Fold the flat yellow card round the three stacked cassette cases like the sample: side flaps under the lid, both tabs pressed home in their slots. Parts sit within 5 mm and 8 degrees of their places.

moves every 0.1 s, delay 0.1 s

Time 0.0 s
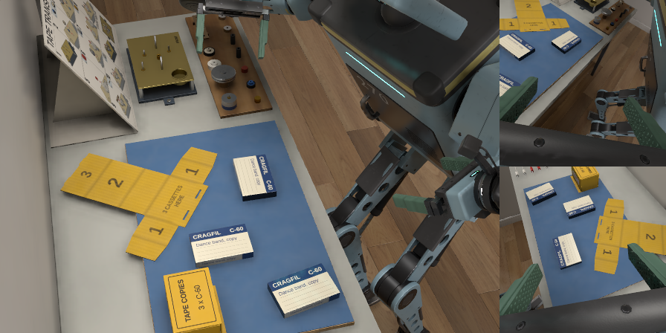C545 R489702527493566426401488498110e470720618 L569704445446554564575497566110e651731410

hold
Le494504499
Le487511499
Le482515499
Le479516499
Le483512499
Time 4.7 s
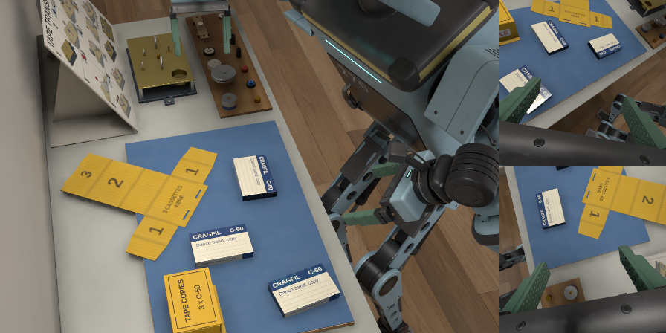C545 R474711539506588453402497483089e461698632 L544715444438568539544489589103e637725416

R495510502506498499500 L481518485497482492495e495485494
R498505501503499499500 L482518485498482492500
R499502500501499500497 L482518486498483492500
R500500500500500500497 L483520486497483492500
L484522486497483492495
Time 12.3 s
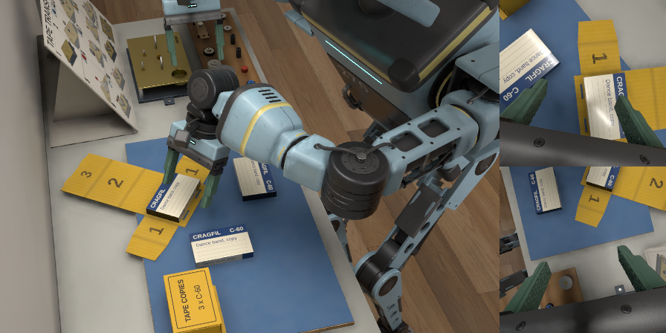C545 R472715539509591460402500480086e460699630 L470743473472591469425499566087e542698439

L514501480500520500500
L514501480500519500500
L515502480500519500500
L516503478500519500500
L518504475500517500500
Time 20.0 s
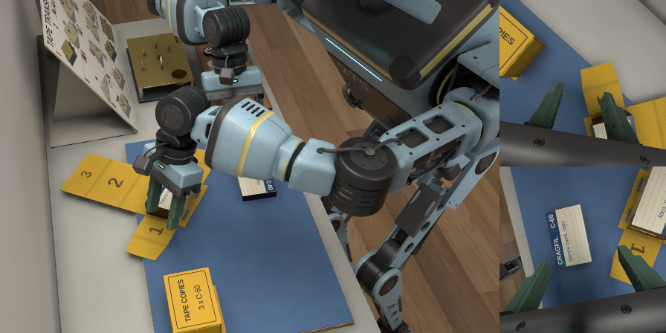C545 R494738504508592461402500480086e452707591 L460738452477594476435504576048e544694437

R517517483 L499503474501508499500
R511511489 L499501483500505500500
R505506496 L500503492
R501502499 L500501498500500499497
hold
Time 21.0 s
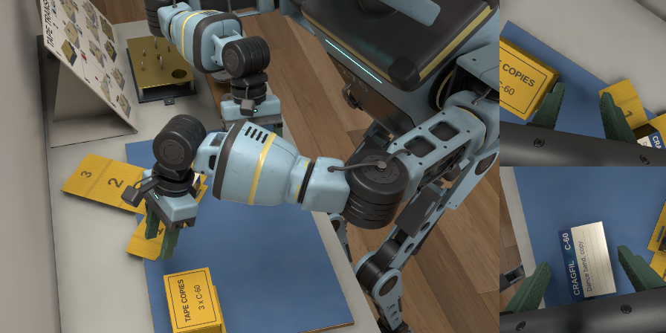C545 R502746496508591460402500480086e454710580 L459739439476595481446503584045e548696433

R499520503
R499521502500501500500
R499517501
R499511500
R500506500
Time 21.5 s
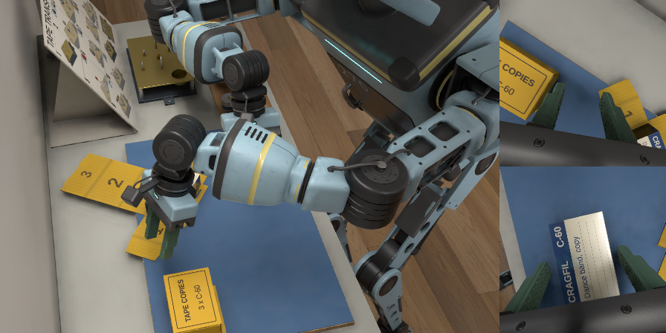C545 R501756497508592460402500481086e454716582 L459739439476595481446503584045e548696433

hold
hold
R500500500500500500479
hold
hold
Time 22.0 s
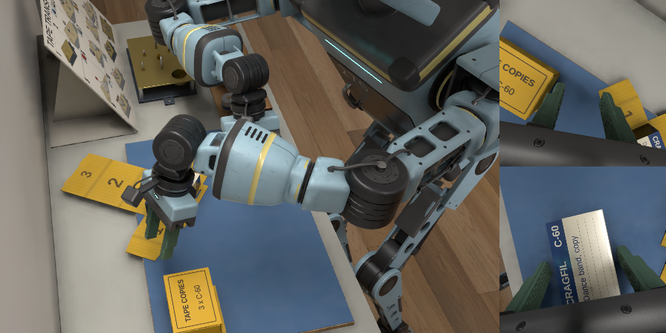C545 R501757497508592460402500481077e454717582 L459739439476595481446503584045e548696433

hold
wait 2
R499491500 L500500500500504499500
R498481499 L500500501501508499500
R495470498500501500500 L500500501502512498500
R491463496500503500500 L500500501502515497500
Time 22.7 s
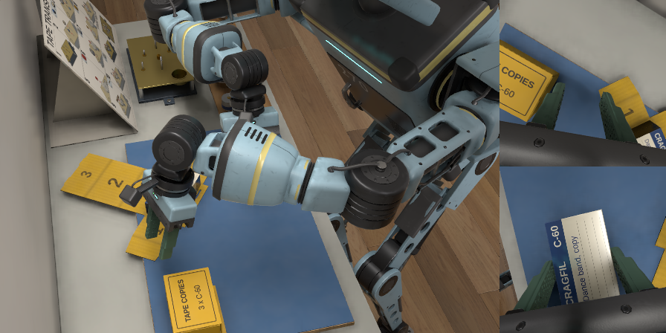C545 R500752497508592461402500481070e454713581 L459739440476596484453503588045e548696432

R480467492500508500500 L500500502503518497500
R471478489500513500500e499483499 L500501502503519497500
R463490486500517500500 L501501501503519497500
R458497484500519500500 L501500502503519496500
R458501484500519500500 L501499502503519496500
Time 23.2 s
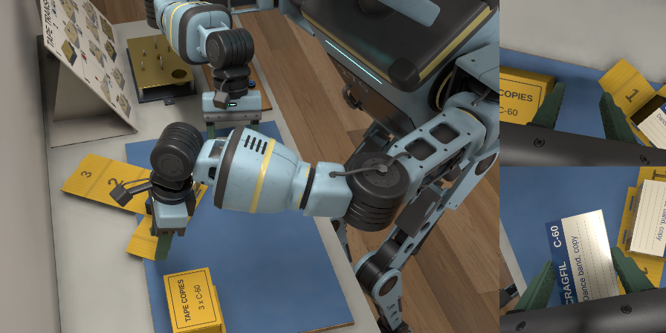C545 R488740492501592460400500499070e453706581 L460739440478597495482501598045e548697432

R459502485500518501500 L500500502502519497500
R461503485500515501500 L501501502502518497500
R463504485500512500500 L501500502503518497500
R472505489500509500500 L501500502503518497500
R482504494499506500500 L501500501502516497500
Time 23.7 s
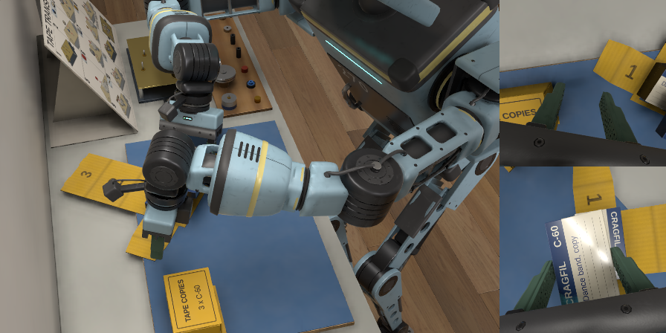C545 R465741483488592462405500531070e454706577 L460739441485599507520496598045e544698436

R492502497 L501500501501511498500
L501499501501507499500
L501500501501504499500
hold
R500499500
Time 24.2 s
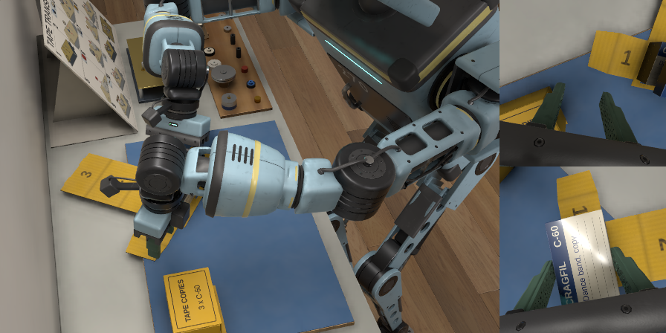C545 R462742482487592462406501534070e454707577 L461739442489599511535493593045e543697438

hold
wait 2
R499506502
R498511504
R498513504
R498512503e500502502
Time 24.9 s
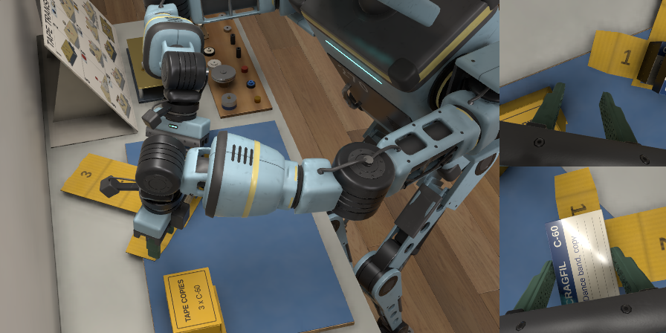C545 R461744483487592462406501534070e454708578 L461739442489599511535493593045e543697438

R499510502
R500506500500501500517
hold
hold
hold
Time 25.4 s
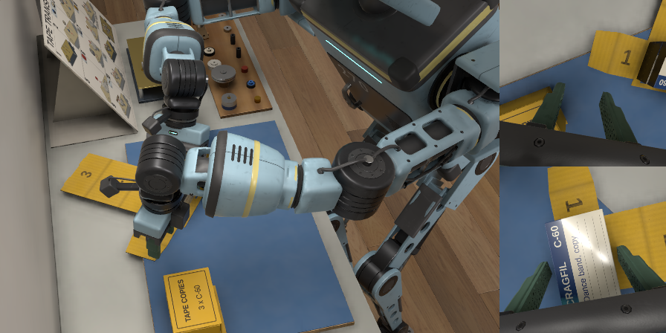C545 R461749483486592462406501535087e454709579 L461740442489599511535493593045e543697438

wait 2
R501492503
R502486508501500500481
R505484519505500499500
R510488532508499497460
R512496542511500496470
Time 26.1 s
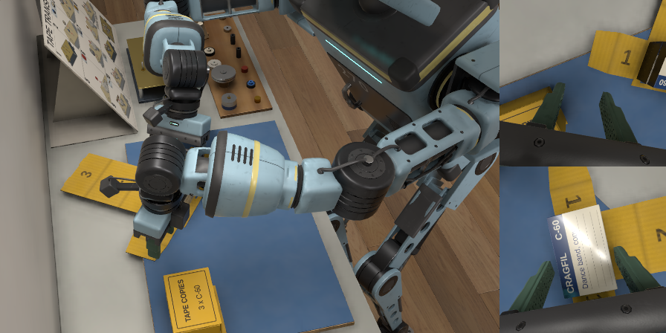C545 R462744487487593465406500535070e453707581 L461739442489599511535493593045e543697438

R514505548513500496460 L499500501
R515510550513500495473 L495504507
R515512549512500495480 L490510514
R513514543509500497500 L486519520
R511515535507500498495 L486524520
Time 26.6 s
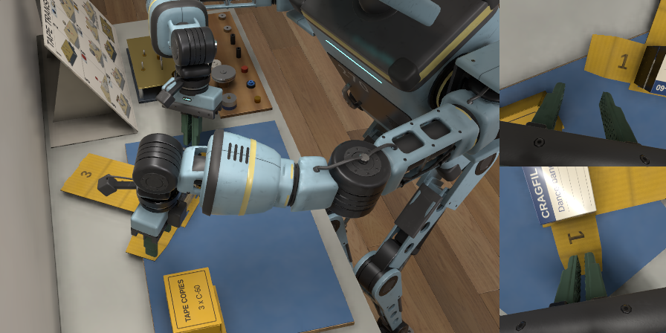C545 R469746512494599485406500535004e452706593 L458741445489599511535493593045e541698440

R508513524505500498500e501502515 L489521515
R505509515e501500511 L493515509
R502504507501500499500 L497508504
hold
hold
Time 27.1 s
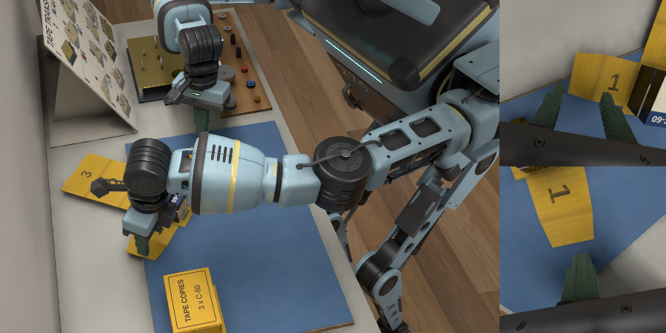C545 R473751524497600492406500535000e452707601 L453751452490599512535493593045e536702446

hold
R501504500502500500500 L499506500
R501508500504500499500 L498513500
R501511499505500498500 L498517500
R501513499505500498500 L499516500500501500500
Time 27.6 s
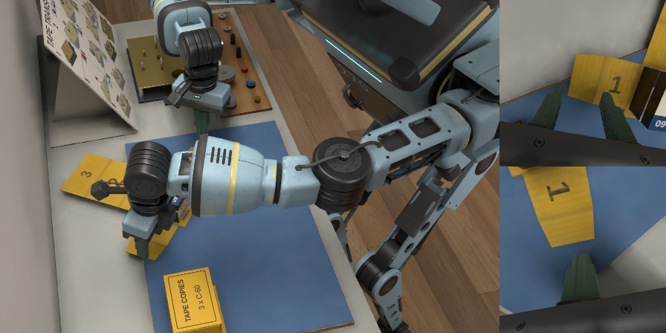C545 R473753524498600496406500535000e452708599 L453754452489599512535493593045e536704447

R501513500504500499500 L500512501
R500512500 L500507500
R500510499 L500504500
R500507499
hold
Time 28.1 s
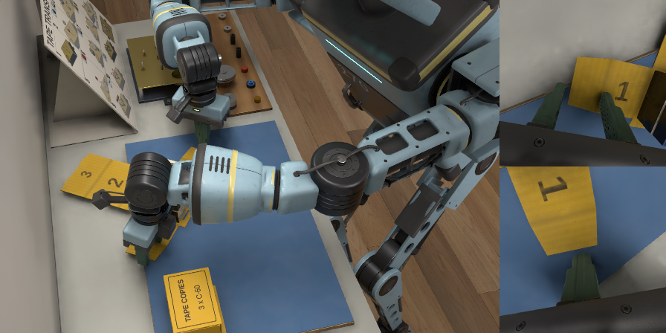C545 R473759524499600501406499535000e452710597 L453758452489599511536493593045e536706447

hold
R498503494 L502502505
R495502489 L504501509500499500500
R494502490499498500500 L509501507501496501500
R495501497499494500500 L514501502501493502500
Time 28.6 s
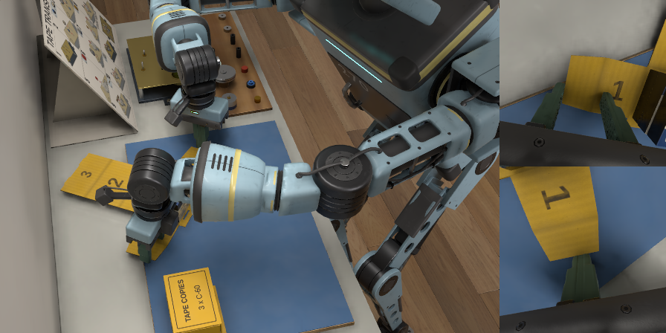C545 R472759522500600501406500533000e452710595 L455758453488599510533495594048e539707443

R495501501499491500500 L520501504502491503500
R494502503499488500500 L524501505503489504500
R494501503498486500500 L528501506503487504500
R493501502498485500500 L531501507503485505500
R493502501499484500500 L534501508503484505500
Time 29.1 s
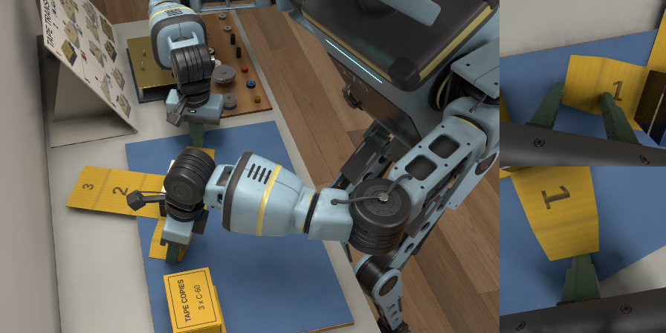C545 R470759524500600501401500514000e452710597 L466758453478597508515495599048e551709430

R493501500499484500500 L535501509502483505500
R493501499499484500500 L535501511502483506500
R493501497498483500500 L533501512502484506500
R494502496498483500500e500497500 L533501513501484506500
R495502494498484500500 L531501513500485505500
